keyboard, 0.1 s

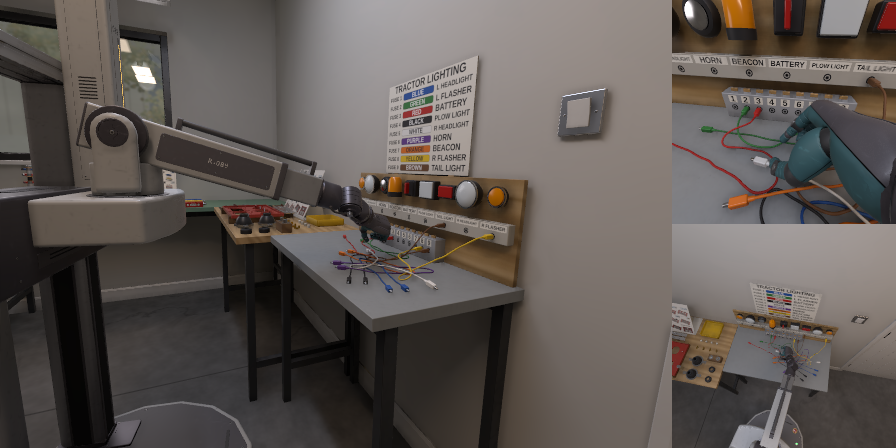R 129 232 1101, -8 78 62, 96 -10 24, 11, tips 15 26 122, 15 68 123, 6 36 87, -9 31 78, -18 32 70. Base. Camera 1074, 0 17 99, 100 -2 0

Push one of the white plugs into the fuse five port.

> a2 f4 s2 q2
